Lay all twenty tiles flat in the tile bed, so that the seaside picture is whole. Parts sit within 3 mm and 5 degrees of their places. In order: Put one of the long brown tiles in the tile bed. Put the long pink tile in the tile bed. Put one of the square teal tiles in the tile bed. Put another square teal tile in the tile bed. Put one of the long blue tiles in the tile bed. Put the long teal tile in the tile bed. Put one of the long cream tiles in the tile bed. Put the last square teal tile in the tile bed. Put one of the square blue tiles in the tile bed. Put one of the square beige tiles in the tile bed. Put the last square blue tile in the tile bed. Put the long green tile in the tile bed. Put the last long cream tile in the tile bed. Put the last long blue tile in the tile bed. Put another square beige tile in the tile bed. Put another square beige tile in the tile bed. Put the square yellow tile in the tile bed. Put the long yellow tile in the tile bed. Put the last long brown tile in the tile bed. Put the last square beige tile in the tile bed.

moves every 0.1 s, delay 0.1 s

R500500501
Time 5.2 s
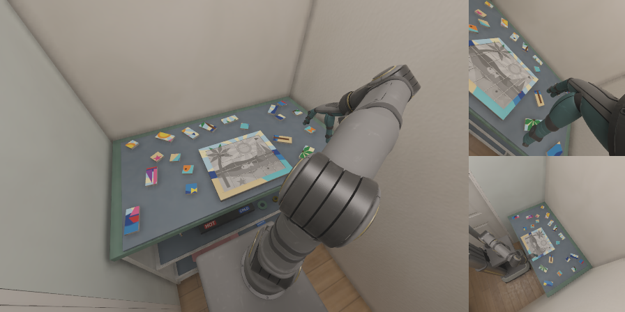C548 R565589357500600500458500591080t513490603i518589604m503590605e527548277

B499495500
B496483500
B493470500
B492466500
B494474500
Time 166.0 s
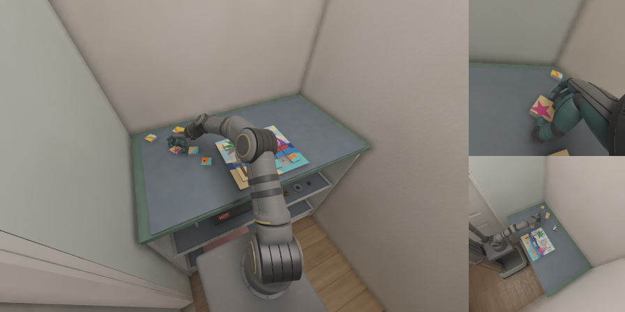C548 R432643386467591473417486554025t513513590i513565591m505537562e514577328

Rt500501499i500497499
Rt500505499i501494498m500500497
Rt500507499i501492498
R500498500t500507499
R500492500t500508499i501492498m500500497
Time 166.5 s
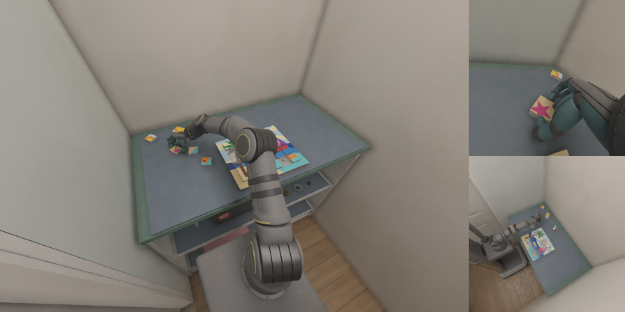C548 R432643386467591473417486554024t513514591i513564591m505537559e514577328

R501484500500499501500t500508498i501491497
R506472498500498501500m500500497
R514466496500495500500
R531472489500490500500m500500498
R548484483500484500500
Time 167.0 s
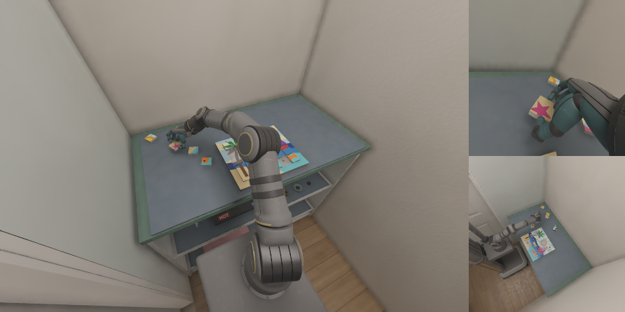C548 R437635386468590472415486551024t513514591i513564592m506537556e517576327

R563495478500480500500m500500498
R569499475500477500500
R571500474499476500500
R572500474499475500500m500501499
R572500473499475500500
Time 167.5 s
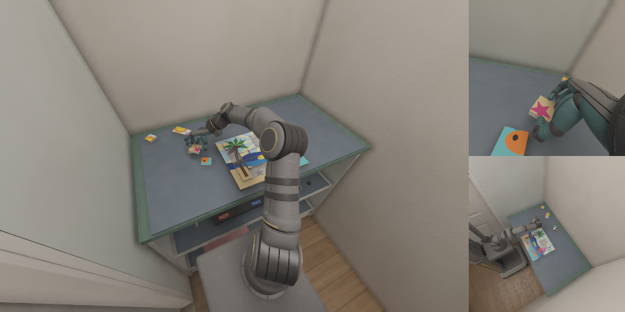C548 R462631375477591464404486524024t513514591i513564592m506537554e529569322

R572501473499475500500
R573501473499475500500
R573501473499475500500
R573501473499475499500
R571501473499475499500
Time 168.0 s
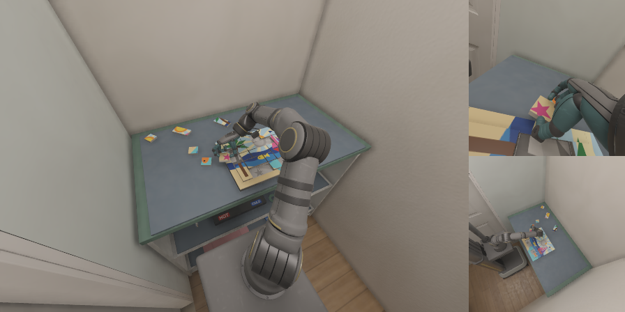C548 R493632364491590458402485488024t513514591i513564592m506538553e539567319

R569503474499476499500
R563505476499478500500
R549508481499483500500
R531510488500488500500
R515510494
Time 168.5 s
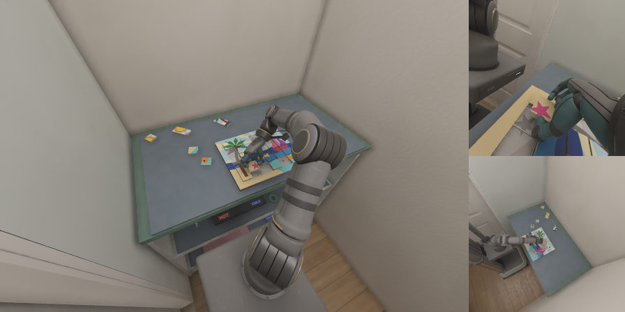C548 R520633354505590457410485459024t513514591i513564592m506538553e545566315

R506508498
R502505500
hold
hold
R499500500
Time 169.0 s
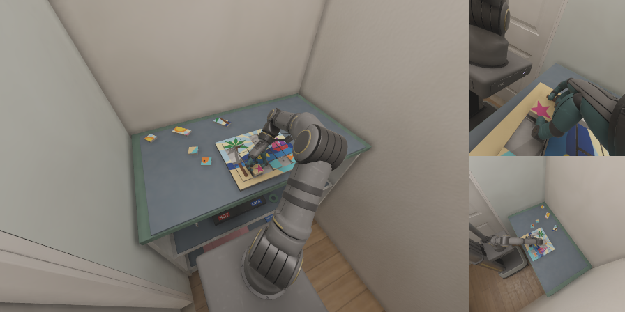C548 R523636353506590458412486456024t513514591i513564592m506538553e547567316

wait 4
R500500500499500500500
R499501499499501499500
R499503499
R499505499
R500507499
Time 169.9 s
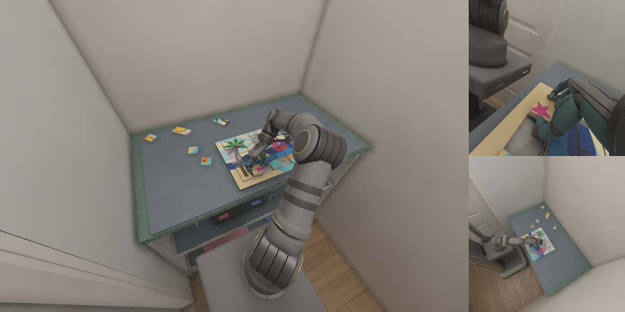C548 R522637353507590457411486456024t513514591i513564592m506538553e546567316

R500506500
R500504500
hold
hold
hold
Rt500506498i501493498
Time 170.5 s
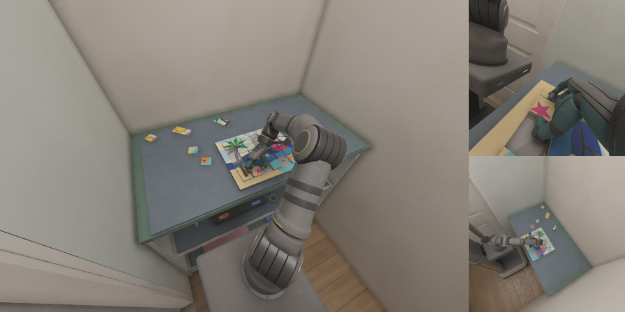C548 R522639352507590457411486456024t513514591i513564592m506538553e547568316

Rt500502500i500498500
Rt500499500i500501500
Rt500498500i500501500
Rt500497500i500502500
Rt499497500i499504499m500499502
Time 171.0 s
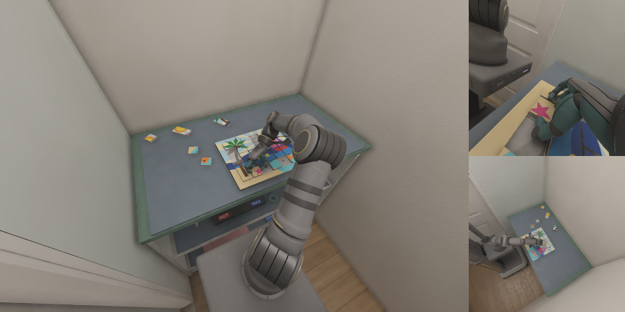C548 R522639352507590457411486456026t513513591i513565592m506538553e547568316

Rm500499505
Rt500499500
R500499500i500501500m500500505
R500495500m500500505
R499489501
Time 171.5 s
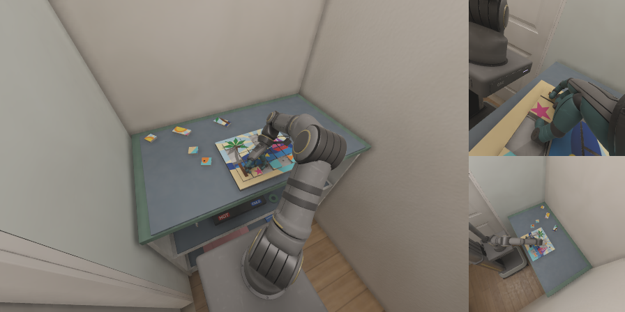C548 R522639352507590457411486456030t513510591i513568591m506537559e547568316

R495482502500501500500
R487478504500503500500
R470482509500507500500
R453489515500511500500
R438496519500514501500
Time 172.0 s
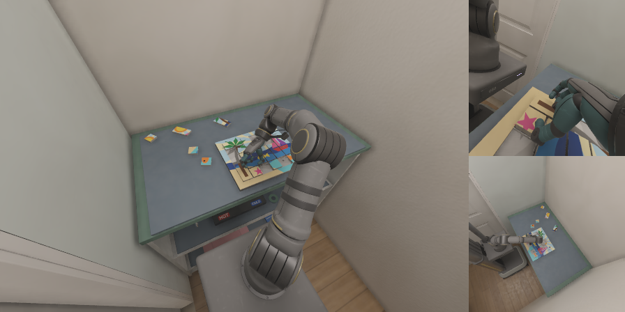C548 R516632354505590457409486461030t513510591i513569591m505537562e545566315

R432499521500516501500
R429500522500517501500
R429501522500517500500
R431503521501516500500
R436507519501515500500
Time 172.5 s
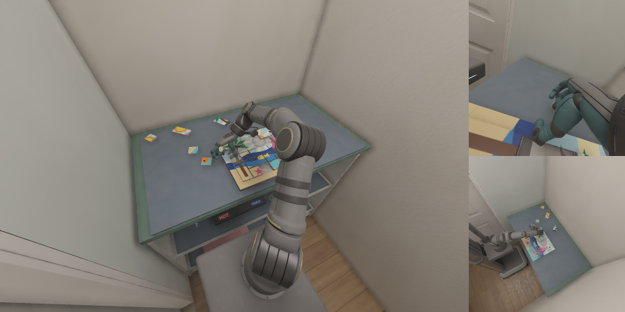C548 R487631363495590456402486483030t513510591i513569591m505537562e537568320

R452511515501512501500
R469513510501508501500
R485513505
R494510502
R499506501
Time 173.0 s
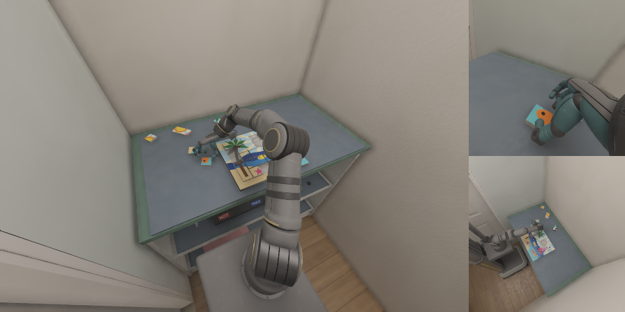C548 R470636368489590458401486496030t513510591i513569591m505537562e531572324

hold
R501501500
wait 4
R500502500
R500505500
R501511499500501500500
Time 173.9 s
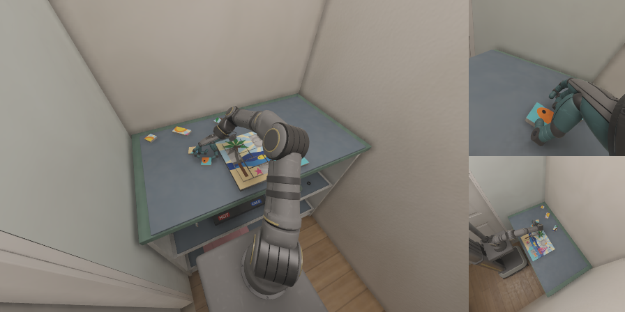C548 R470637368489590459401486496030t513510591i513569591m505537562e531572325

R501514499
R501513499
R500509500
hold
hold
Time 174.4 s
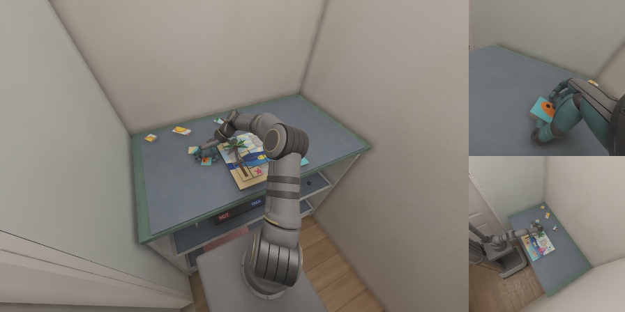C548 R470642368488590459401486497030t513510591i513569591m505537562e532574326

hold
hold
Rt501506499i501495500
hold
Ri501495500
Rt500503500i500498500
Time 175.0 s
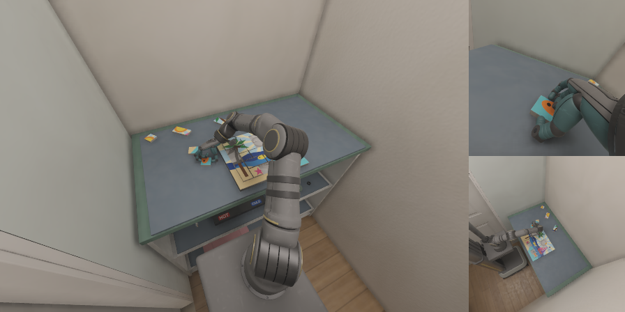C548 R470643368488590459401486496024t513514590i514565591m505537562e532574326

Rt499500500i500497499
Rt500503500i500494499m500500498
Rt500506499i501492498m500500497
hold
R501496500t501508498i501491497m500500497
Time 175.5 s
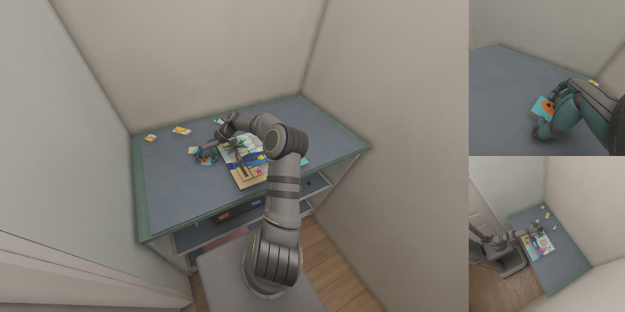C548 R470643368488590459401486496024t513514591i513564591m506537560e532574326

R501489500
R503478500500501500500m500500497
R508468500500503500500
R523468500500509500500
R543478500499517500500m500500498
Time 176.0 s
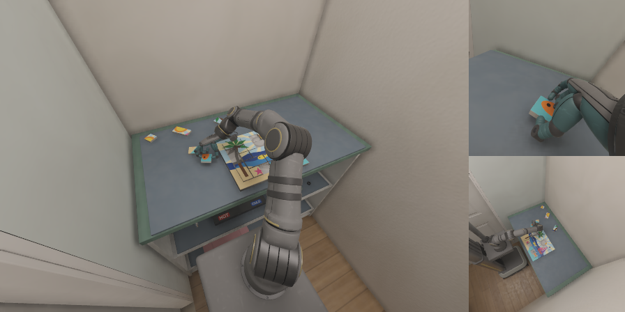C548 R473636369488591459401486499024t514514591i513564591m506537556e534572325

R562490499499524500500
R573497499499528500500
R577499498500529499500t500508498m500501498
R578499498500530499500
R578500498500530499500
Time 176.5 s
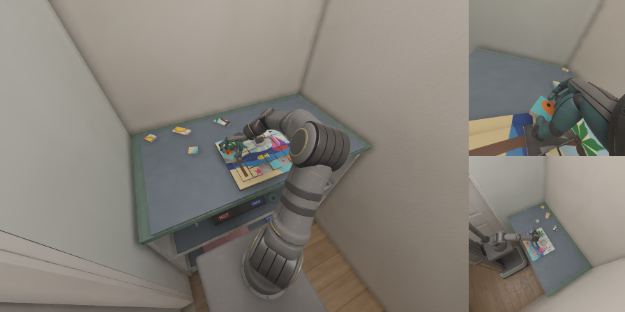C548 R495631368475590465406486530024t514514591i513564591m506537554e541560309

R578500498499530500500
R578500498499530500500
R578500498500531500500
R576501498500530500500
R572504498500529500500
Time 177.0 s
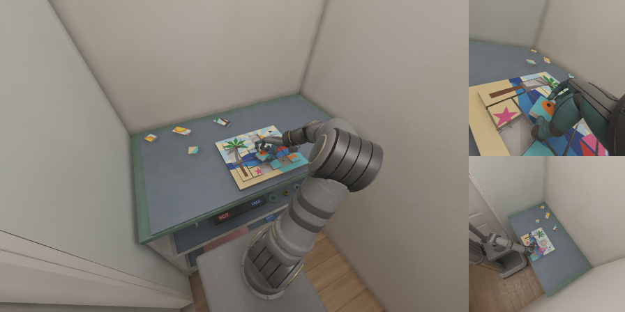C548 R532631367461590481433486573024t514514591i513564591m506538553e546555297

R560506499500524499500
R543509499500517499500
R524509499500509499500
R510508500
R502506501
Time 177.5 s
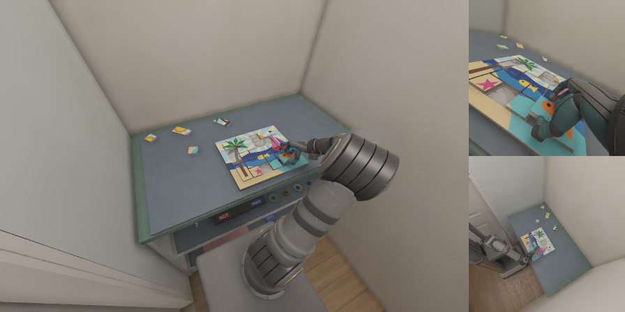C548 R553634367458590493456486589024t514514591i513564591m506538553e550555293

hold
hold
hold
R500500500
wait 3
R499501501
R499503501
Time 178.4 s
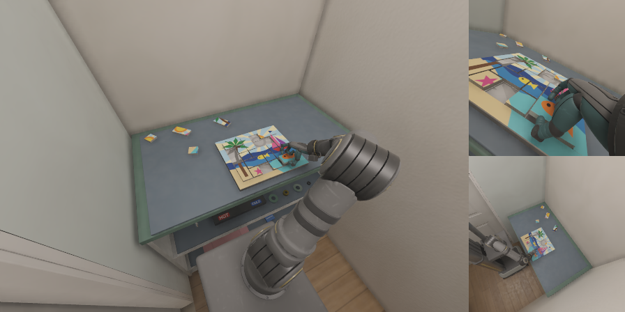C548 R553635367458591493456486589024t514514591i513564591m506538553e550556294

R499506500
R500509500
R500508500
R500506500
Rt499508498
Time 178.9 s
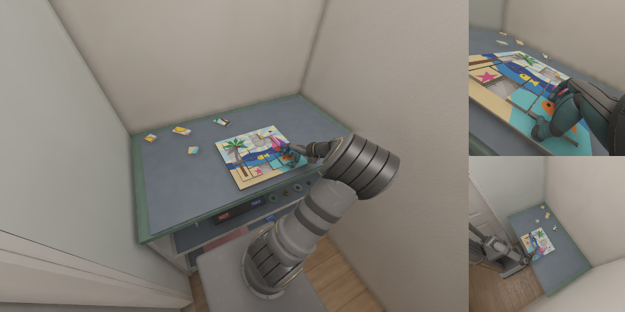C548 R553638367458591493456486589024t514514591i513564591m506538553e552556294

hold
hold
Rt499506498i501493498
Rt500502500i500498500
Rt500499500i500501500
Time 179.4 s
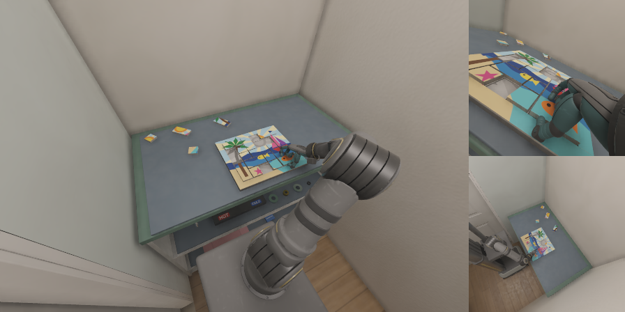C548 R553639367458591493456486589024t513514591i513564591m506538553e552557295

Rt500498500i500501500
Rt500495500i500506500m500499503
Rt499496500i499504500m500499506
Rt500498500m500498506
Rt500499500m500500505
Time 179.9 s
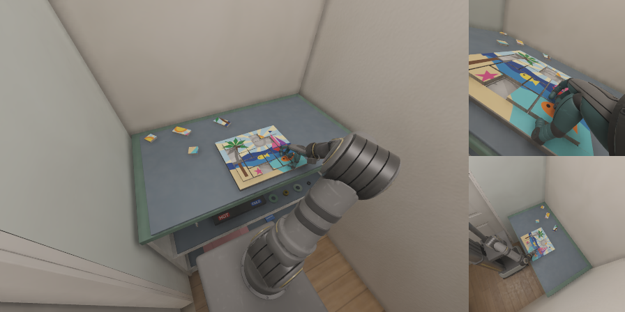C548 R553639367458591493456486589029t512511591i513568591m506537557e552557295

R500499501m500500504
R500494501
R499487501
R494478502
R485473505499500501500
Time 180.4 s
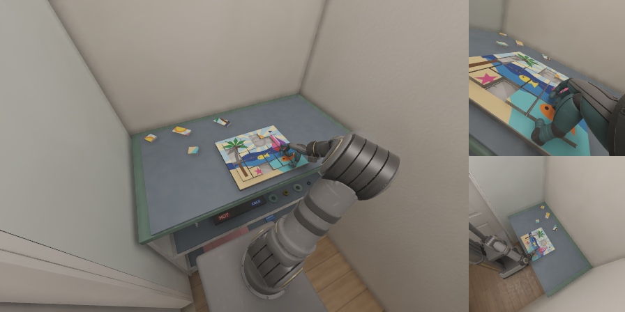C548 R553636367458591493456486589029t513510591i513568592m506536562e551556294

R467478511499502501500
R448487517499504501500
R433496521498506501500
R426499524498507502500
R424500524498509502500
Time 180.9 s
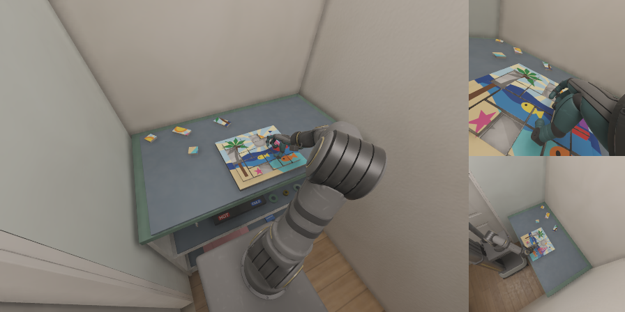C548 R534629373457590493460488591029t513510591i513568592m506536562e542552292

R423500524498510502500
R423500524498511502500
R423500524498511503500
R423500525498512503500
R423500525498512503500
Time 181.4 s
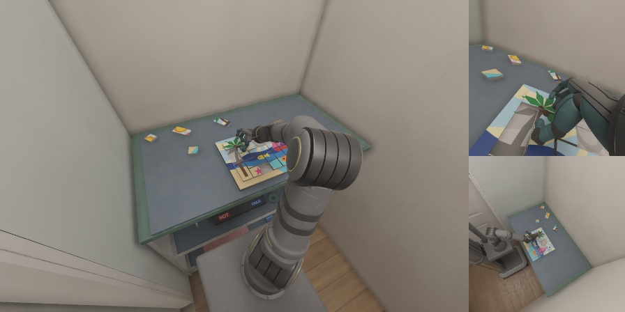C548 R501629383453588497475490596029t513510591i513568592m506536562e534550294

R423500525498513504500
R424500524498514504500
R428499523498515504500
R431499523498515504500e453511517
R434499522498515504500e444513512
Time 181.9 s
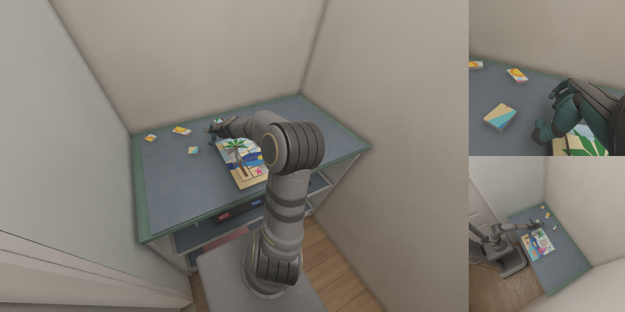C548 R469630393449586503495493600029t513510591i513568592m506536562e525553303

R436500522498515504500
R435500522499515504500
R432500523499517504500
R428499524500519505500
R424497524500521505500
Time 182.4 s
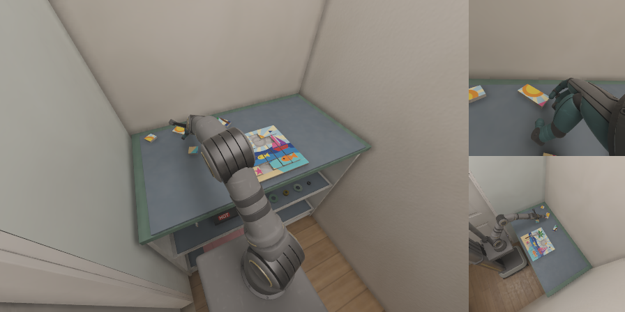C548 R440630403444582512518498598029t513510591i513568592m506536562e497562306

R425496522501520506500
R434497518501518505500
R449500513501514504500
R470502507501509502500
R486502503
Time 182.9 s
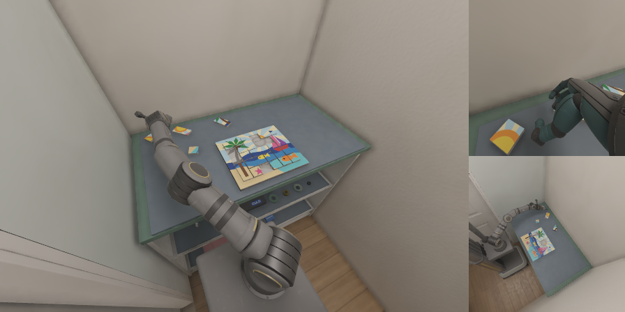C548 R414630413444578526543500590029t513510591i513568592m506536562e475592309

hold
hold
hold
R502500501
hold
B500502500
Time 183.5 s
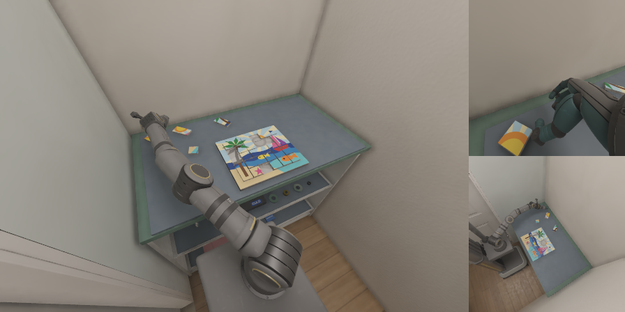C548 R410629412444578528545500589029t513510591i513568592m506536562e474596311

B501512500
B502527500
B503538500
B503539500
B502528500
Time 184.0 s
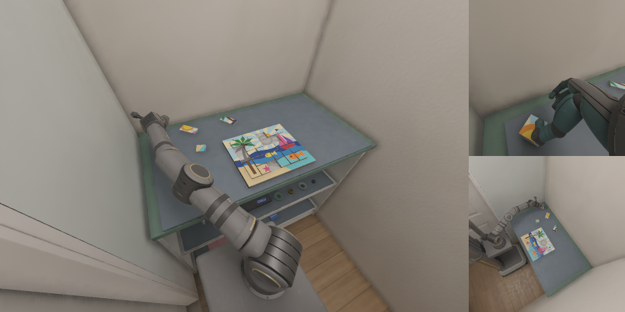C548 R408628413444578528545500589029t513510591i513568592m506536562e473595313

hold
hold
hold
hold
hold
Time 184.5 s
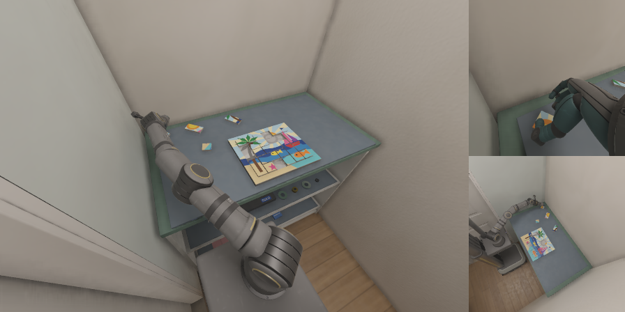C548 R410628412444578529545500589029t513510591i513568592m506536562e473594311

hold
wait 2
R502500500
R502503501
R503507501
R503512501500501500500
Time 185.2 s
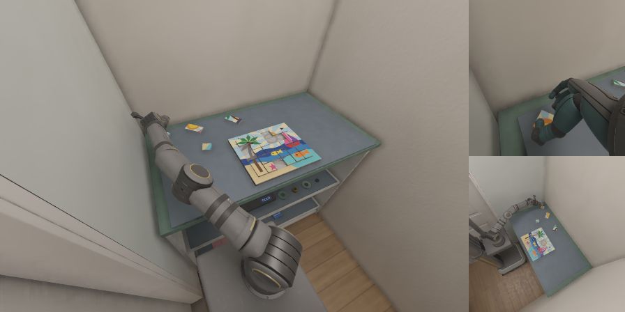C548 R410628412444578529545500589029t513510591i513568592m506536562e473594310

R503516501
R503518500
R502518501
R502518500
R501518501
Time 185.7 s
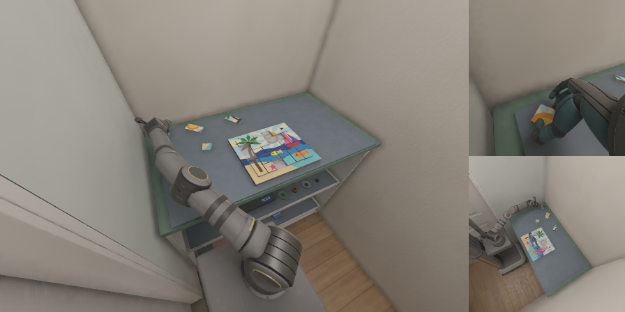C548 R411635412444578529546500589029t513510591i513568592m506536562e472596309

R501514500
R501509500
hold
hold
hold
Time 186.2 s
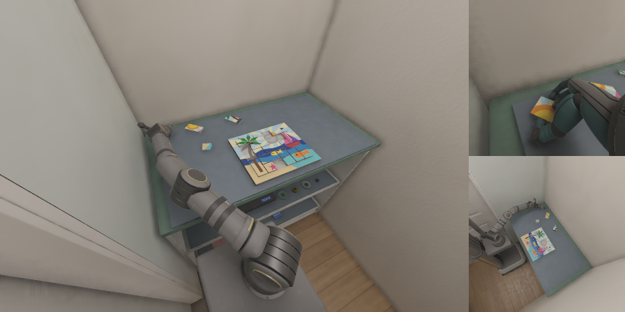C548 R411640412444578529546500589029t513510591i513568592m506536562e471598309

hold
hold
R502499501
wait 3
Rt500502500i500497500
Rt501505500i501495500
Ri501495500
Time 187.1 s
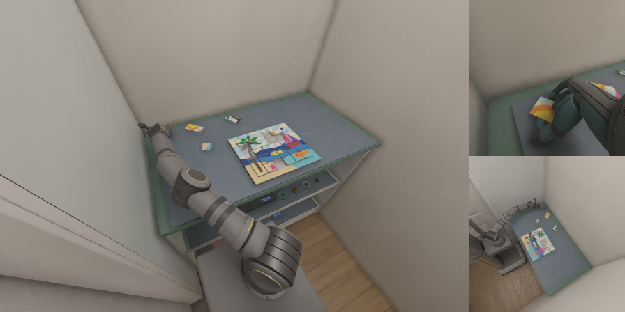C548 R411640412444578529546500589029t513510591i513568592m506536562e471598309

Rt501505500i501495500
Ri500496500
Rt500500499i500498499
Rt500503499i501495498m500500498
Rt500507498i501492497m500500497
R501498500
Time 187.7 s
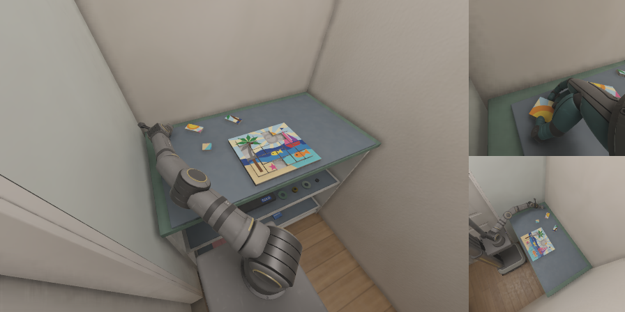C548 R411640412444578529546500589024t514513591i514563591m506537561e471598309

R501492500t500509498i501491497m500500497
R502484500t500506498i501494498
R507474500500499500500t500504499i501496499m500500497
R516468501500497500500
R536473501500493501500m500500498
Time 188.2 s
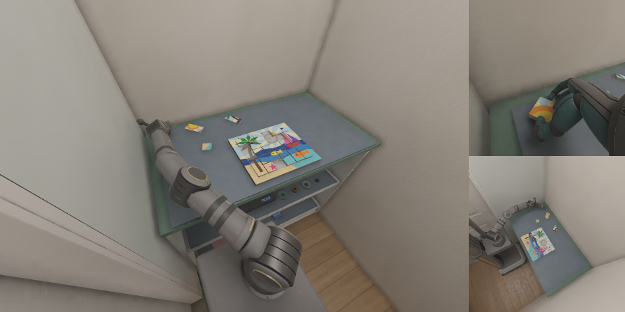C548 R412636412444578529546500589023t513514591i514563591m506537557e471595309

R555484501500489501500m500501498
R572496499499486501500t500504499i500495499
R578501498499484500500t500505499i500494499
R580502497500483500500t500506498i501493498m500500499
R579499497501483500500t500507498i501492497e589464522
